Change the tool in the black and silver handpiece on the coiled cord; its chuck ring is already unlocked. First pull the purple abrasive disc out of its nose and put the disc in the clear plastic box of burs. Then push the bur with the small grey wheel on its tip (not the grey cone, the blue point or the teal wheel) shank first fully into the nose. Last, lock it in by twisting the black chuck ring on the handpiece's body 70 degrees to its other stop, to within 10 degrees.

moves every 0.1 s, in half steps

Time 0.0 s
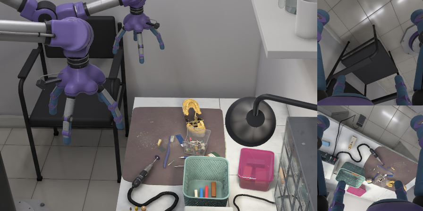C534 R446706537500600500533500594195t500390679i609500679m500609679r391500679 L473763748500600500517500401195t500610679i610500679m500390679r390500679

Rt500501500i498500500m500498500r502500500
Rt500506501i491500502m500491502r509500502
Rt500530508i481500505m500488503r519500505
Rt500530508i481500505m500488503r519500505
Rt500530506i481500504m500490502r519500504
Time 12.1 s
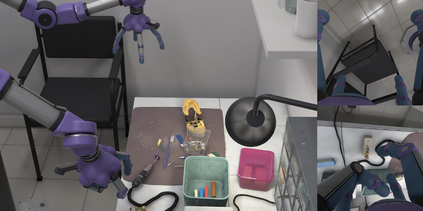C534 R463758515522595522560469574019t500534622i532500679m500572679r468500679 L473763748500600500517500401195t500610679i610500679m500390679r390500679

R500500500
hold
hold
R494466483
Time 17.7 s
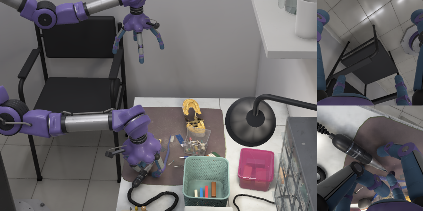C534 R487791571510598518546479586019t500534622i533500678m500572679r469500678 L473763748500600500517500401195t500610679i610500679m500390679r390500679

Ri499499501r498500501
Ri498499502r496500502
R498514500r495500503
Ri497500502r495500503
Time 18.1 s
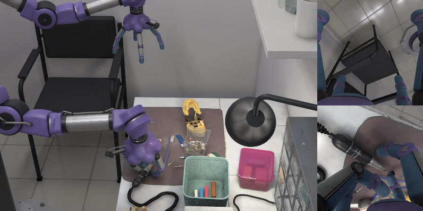C534 R487791571509598519546479586019t500534622i532500679m500572679r468500679 L473763748500600500517500401195t500610679i610500679m500390679r390500679

hold
R500514500498500500500
R500514502496500500500
R500510502494500501500
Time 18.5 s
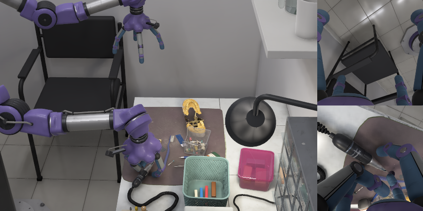C534 R487791571508598518546480587019t500534622i531500680m500572679r468500679 L473763748500600500517500401195t500610679i610500679m500390679r390500679

R500506502492500501500
R500504502492500503500
R500504502492500503500i502500498r501500498
R500504500492500503500i507500499
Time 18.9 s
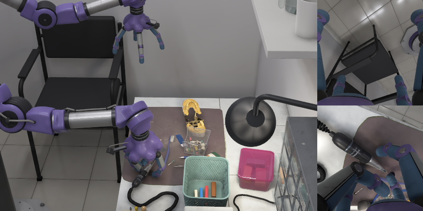C534 R487790571506599513546486588019t500534622i531500680m500573679r467500680 L473763748500600500517500401195t500610679i610500679m500390679r390500679

R500502500i508500499r502501497
Ri502500500m500499501r501500499
Ri497500500m500498502r500500501
Rm500497502
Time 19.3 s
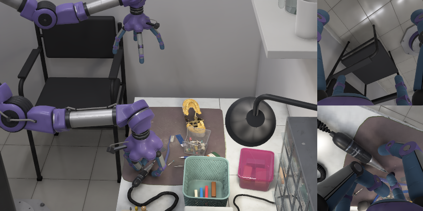C534 R487790571506599511546487588019t500534622i535500679m500573679r469500678 L473763748500600500517500401195t500610679i610500679m500390679r390500679

Rm499497502r499500501
Ri492500500m499499500r508500500
Rr508500500
Ri492500500m499500498r508500500
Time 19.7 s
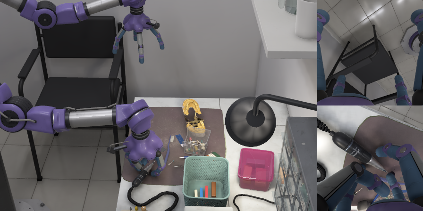C534 R487790571506599512546487588018t500534622i528500679m500572680r473500679 L473763748500600500517500401195t500610679i610500679m500390679r390500679

Ri492500500m499500497r508500500
Ri492500500r508500500
Ri492500500r508500500
Ri492500499m500499501r509500498
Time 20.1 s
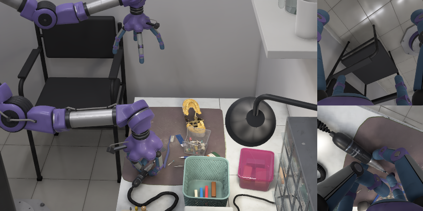C534 R487791571506599511546487588019t500534622i520500680m499573677r481500680 L473763748500600500517500401195t500610679i610500679m500390679r390500679

Ri492500499m501498503r510500497
R500502500498502500500i492500499m501494504r511500497
R500504500i490500498m501493503r512499496
R500506500498500500500i490500497m501495502r512499495
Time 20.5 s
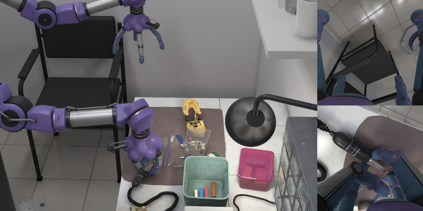C534 R487790571506599511547488587017t500534622i519499682m501571680r483500681 L473763748500600500517500401195t500610679i610500679m500390679r390500679

Rm500497501
Rm499499499
Rm499505500
Rm500510500r512500494
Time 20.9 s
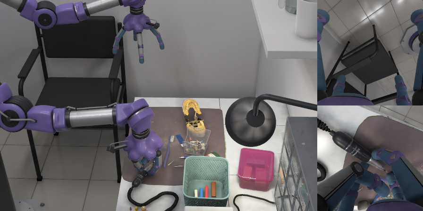C534 R487790571506599511547488588017t500534622i519499683m500571680r484500681 L473763748500600500517500401195t500610679i610500679m500390679r390500679

Rm500513500
Ri490501495m501513500
Ri490500495
Rm502508500
